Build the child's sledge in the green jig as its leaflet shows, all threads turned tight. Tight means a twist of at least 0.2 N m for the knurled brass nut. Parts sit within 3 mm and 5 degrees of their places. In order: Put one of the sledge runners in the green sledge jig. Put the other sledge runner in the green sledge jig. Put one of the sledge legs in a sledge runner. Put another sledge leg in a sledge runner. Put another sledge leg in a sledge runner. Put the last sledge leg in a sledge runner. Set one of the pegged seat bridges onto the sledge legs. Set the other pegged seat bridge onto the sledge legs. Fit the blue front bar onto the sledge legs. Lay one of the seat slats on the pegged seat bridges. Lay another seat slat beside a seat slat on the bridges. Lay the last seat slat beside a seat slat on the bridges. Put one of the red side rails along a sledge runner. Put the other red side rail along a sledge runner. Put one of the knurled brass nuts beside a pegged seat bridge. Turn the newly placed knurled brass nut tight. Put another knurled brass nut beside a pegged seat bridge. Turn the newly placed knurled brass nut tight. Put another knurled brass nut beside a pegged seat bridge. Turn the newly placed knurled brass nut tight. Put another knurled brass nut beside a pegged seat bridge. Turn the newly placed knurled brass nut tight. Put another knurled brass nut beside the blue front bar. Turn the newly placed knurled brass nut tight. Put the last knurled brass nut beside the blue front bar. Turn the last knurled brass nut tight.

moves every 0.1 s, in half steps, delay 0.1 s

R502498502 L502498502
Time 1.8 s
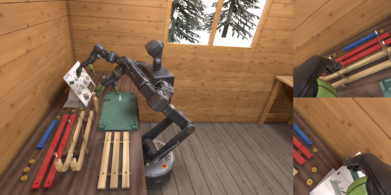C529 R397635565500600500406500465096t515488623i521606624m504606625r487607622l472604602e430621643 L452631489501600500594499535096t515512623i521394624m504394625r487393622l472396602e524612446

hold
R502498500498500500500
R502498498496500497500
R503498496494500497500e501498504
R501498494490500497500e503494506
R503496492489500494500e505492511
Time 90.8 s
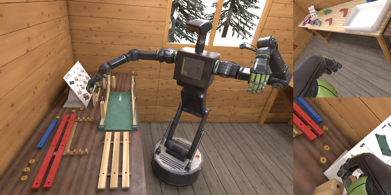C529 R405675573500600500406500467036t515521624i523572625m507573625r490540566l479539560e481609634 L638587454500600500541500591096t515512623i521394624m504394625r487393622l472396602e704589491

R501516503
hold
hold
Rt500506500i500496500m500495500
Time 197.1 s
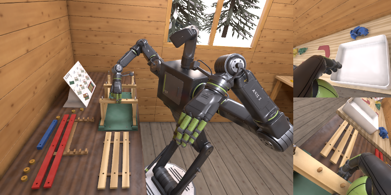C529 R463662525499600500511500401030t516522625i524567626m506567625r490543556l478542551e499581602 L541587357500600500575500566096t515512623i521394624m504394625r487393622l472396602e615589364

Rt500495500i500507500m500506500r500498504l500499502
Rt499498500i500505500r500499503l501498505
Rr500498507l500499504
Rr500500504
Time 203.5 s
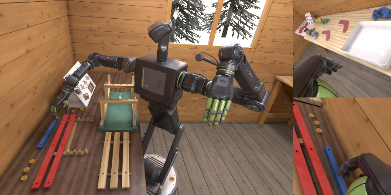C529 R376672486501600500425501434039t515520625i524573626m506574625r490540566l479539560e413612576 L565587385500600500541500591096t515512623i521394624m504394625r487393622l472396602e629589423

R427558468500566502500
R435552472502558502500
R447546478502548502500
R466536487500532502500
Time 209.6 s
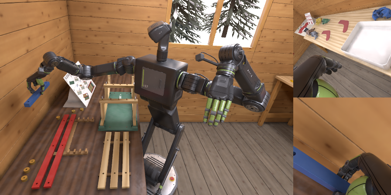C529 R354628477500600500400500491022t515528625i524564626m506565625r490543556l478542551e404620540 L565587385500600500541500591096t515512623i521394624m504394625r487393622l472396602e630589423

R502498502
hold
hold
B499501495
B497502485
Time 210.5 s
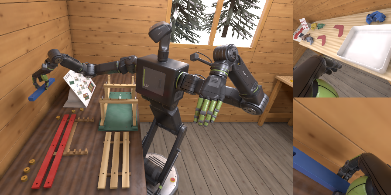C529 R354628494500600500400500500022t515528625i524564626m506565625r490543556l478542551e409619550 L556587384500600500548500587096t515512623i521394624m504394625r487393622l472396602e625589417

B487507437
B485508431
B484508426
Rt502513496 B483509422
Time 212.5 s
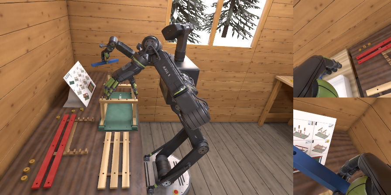C529 R418628631500600500430500571021t515528624i524564626m506565625r490543556l478542551e499619633 L483587411500600500596500527096t515512623i521394624m504394625r487393622l472396602e553589385

hold
R519504509500510500500
R538514520501522501500
R559524533501534501500
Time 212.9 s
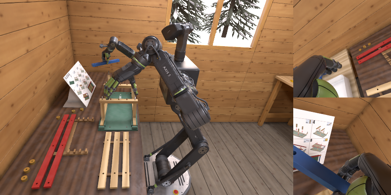C529 R421629632500600500433500574021t515528624i524564626m506565625r490543556l478542551e500620633 L483587411500600500596500527096t515512623i521394624m504394625r487393622l472396602e553589385

R573532544500544503500
R584538550500552503500
R590542553501554501500e572480542
R585540549500550500500e572454545
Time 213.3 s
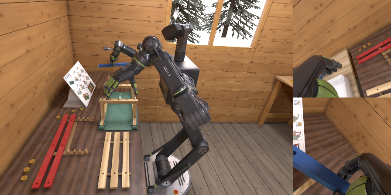C529 R436637642498600501461499592021t515528624i524564626m506565625r490543556l478542551e511622640 L483587411500600500596500527096t515512623i521394624m504394625r487393622l472396602e553589385

R575536542500544500500e560454535
R550532525500530500500
R528526514500518500500
R512516505
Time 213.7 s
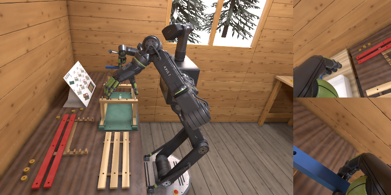C529 R449645650498600502488498599021t515528624i524564626m506565625r490543556l478542551e524614647 L483587411500600500596500527096t515512623i521394624m504394625r487393622l472396602e553589385

hold
hold
hold
R503502500500500497500
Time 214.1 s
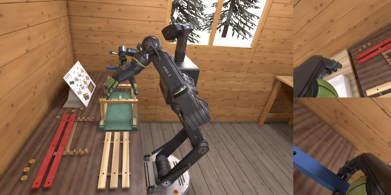C529 R450647650498600502490498600021t516528624i524564626m506565625r490543556l478542551e525614648 L483587411500600500596500527096t515512623i521394624m504394625r487393622l472396602e553589385

R503508503
R503512503500500497500
R503510503500500497500
hold
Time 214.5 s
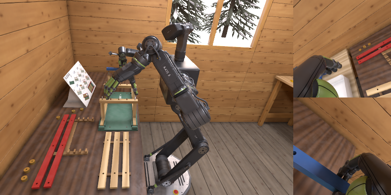C529 R450649651500600501490499600021t516528624i524564626m506565625r490543556l478542551e525614648 L483587411500600500596500527096t515512623i521394624m504394625r487393622l472396602e553589385

hold
R501502499
R501506499
R503508500
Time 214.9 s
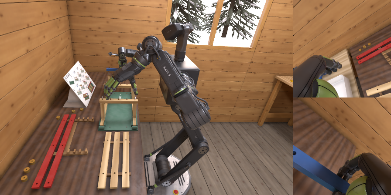C529 R450650651501600501490499600021t516528624i524564626m506565625r490543556l478542551e525615647 L483587411500600500596500527096t515512623i521394624m504394625r487393622l472396602e553589385

R503506500
hold
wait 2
Rt500512497i499492498
R503500500
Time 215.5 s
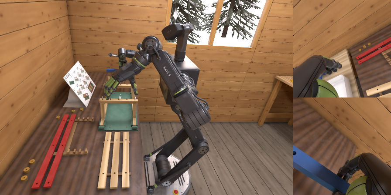C529 R450651651501600501490499600021t516528624i524564626m506565625r490543556l478542551e525615647 L483587411500600500596500527096t515512623i521394624m504394625r487393622l472396602e553589385

R503510500
R501522499499502499500
R501530499
R501532499500500500500
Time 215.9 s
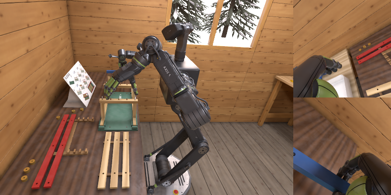C529 R450655651501600501491500600021t515528624i524564626m506565625r490543556l478542551e525616647 L483587411500600500596500527096t515512623i521394624m504394625r487393622l472396602e553589385

R503526500
R503518500
R503512500
R501512499
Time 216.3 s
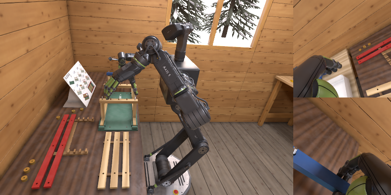C529 R450661651501600501491499600021t515528624i524564626m506565625r490543556l478542551e526618647 L483587411500600500596500527096t515512623i521394624m504394625r487393622l472396602e553589385

hold
Rt501509498i499494498m500497499
R503498500t500503500i500498500m500499500
Rt500499500i500501500m500501500
Rt500497500i500503500m500503500
Rt500495500i500505500m500505500
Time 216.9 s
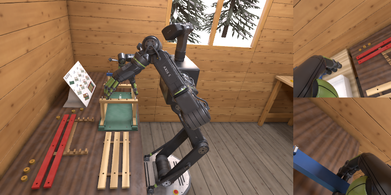C529 R450662651501600501491499600023t515527625i524565626m506565626r490543556l478542551e526618647 L483587411500600500596500527096t515512623i521394624m504394625r487393622l472396602e553589385

Rt500494500i500508500m500506500r500498503l501498503
Rt500497500i500505500m500504500r500498506l500499503
Rr500499504l500499504
Rt500501500r500500503l500499502
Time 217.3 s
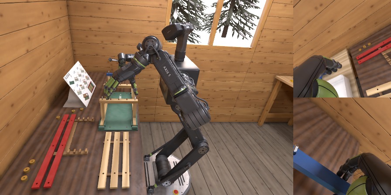C529 R450662651501600501491499600035t515521625i524572626m506571626r490541559l478541553e526618647 L483587411500600500596500527096t515512623i521394624m504394625r487393622l472396602e553589385

Rr500500502l501498504
Ri500499500
Rr500500502l501499503
Rr500500502
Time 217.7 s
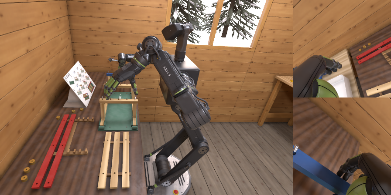C529 R450662651501600501491499600035t515522625i524572626m506572626r490541562l479539557e526618647 L483587411500600500596500527096t515512623i521394624m504394625r487393622l472396602e553589385

R501496499r500500502l500500502
R501482499r500500502
R501468501
R501456501r500499501
R503450500
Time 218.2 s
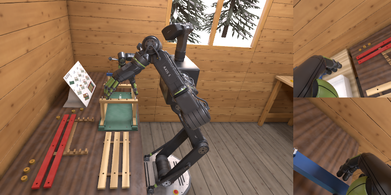C529 R450659651501600501491499600034t515522625i524571626m506572626r490541565l478539560e526617647 L483587411500600500596500527096t515512623i521394624m504394625r487393622l472396602e553589385

R501438499
R501428499499500501500
R501426499
R503434500499500501500e490474502
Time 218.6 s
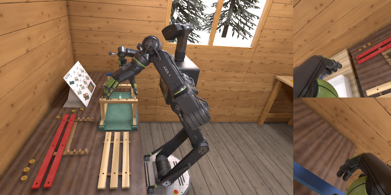C529 R450647651501600501491500600034t515522625i524571626m506572626r490540566l478539560e524615647 L483587411500600500596500527096t515512623i521394624m504394625r487393622l472396602e553589385

R501450499e496468504
R503464500e499470504
R503482500
hold
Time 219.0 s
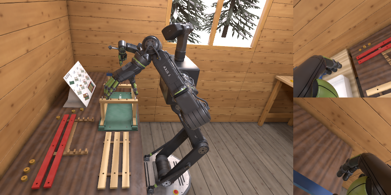C529 R450636650500600500491500600034t515522625i524571626m506572626r490540566l478539560e522609648 L483587411500600500596500527096t515512623i521394624m504394625r487393622l472396602e553589385

R501498501
R501498501
hold
Lr500502500
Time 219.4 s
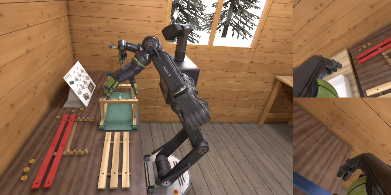C529 R450635651500600500491500600034t515522625i524571626m506572626r490540566l478539560e522609648 L483587411500600500596500527096t515512623i521394624m504394625r487393622l472396602e553589385

Li501500500m501500500r500520501l501508504
Li502500500r501552487l503537506
Li502500500m502500500r502563458l507561486
Lr502543447l506555457
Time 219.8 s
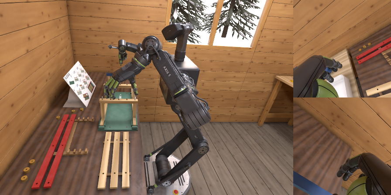C529 R450635651500600500491500600034t515522625i524571626m506572626r490540566l478539560e523609648 L483587411500600500596500527096t515512623i522395624m505394625r488431617l473420609e553589385

Lr502515460l504527453
Lr501501486l501504471
Lr500500498l500499493
Lr500500497l501499497 E501500
